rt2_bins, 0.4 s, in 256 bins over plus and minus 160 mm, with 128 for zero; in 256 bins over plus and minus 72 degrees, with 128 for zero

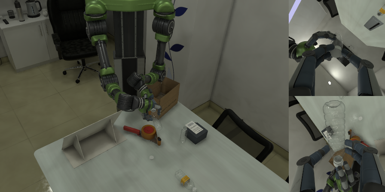R 626 86 1163, -20 49 -85, 0 -87 -50, 35, tips 0 -26 144, 12 27 146, -12 26 146. L 561 82 1162, 98 13 -13, -18 79 -58, 20, tips 0 19 145, 12 -14 146, -12 -21 146. Base. Camera 1646 -131 2131, -77 12 -62, 13 99 2

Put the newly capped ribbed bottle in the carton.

0 128 128 128 128 128 128 213 128 128 128 128 128 128 128 128 128 128 132 129 212 143 123 246 128 127 127 128 128 128 128 128 128 128 128 128
